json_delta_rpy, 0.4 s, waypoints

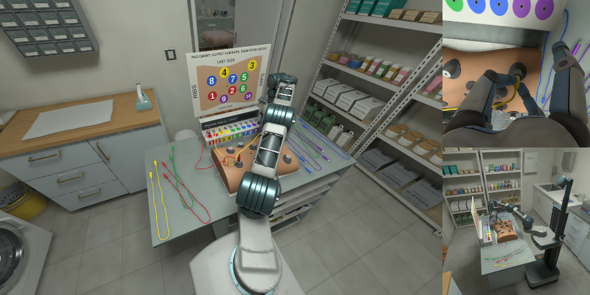R 568 -374 1001, -13 5 -99, -64 -76 5, 4, tips 0 -11 155, 97 0 156, 0 13 157, -98 0 156. Base. Camera 16 132 1570, 65 -27 -71, -38 -93 0

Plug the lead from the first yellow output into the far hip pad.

{"arm": {"position": {"x": 0.0, "y": 0.0, "z": 3.6}, "rotation": {"roll": 0.0, "pitch": -0.1, "yaw": 0.0}, "grip": 0.00, "thumb": {"thumb_x": 0.0, "thumb_y": 12.0, "thumb_z": -6.9}, "index": {"index_x": -0.1, "index_y": 0.0, "index_z": 0.1}, "middle": {"middle_x": 0.0, "middle_y": -19.5, "middle_z": -12.9}, "ring": {"ring_x": -0.1, "ring_y": 0.0, "ring_z": -0.1}}}
